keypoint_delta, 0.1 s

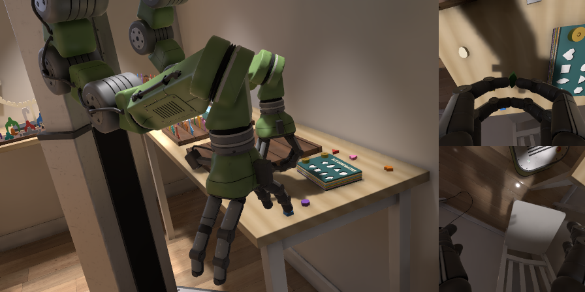R -10 334 503, 0 100 0, 59 0 81, 126, tips 19 -94 133, 18 94 134, -18 95 134, -18 -94 134. L 90 412 908, 1 100 -10, 98 1 19, 8, tips 18 13 131, 18 -11 131, -18 -7 130, -18 5 131. Base. Camera 454, -5 34 94, 99 16 0

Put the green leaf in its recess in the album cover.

R500500500t500500500i500500500m500499500r500500500 L526500504501499510523499497t500490494i500514492m500513492r500488491 B500500500
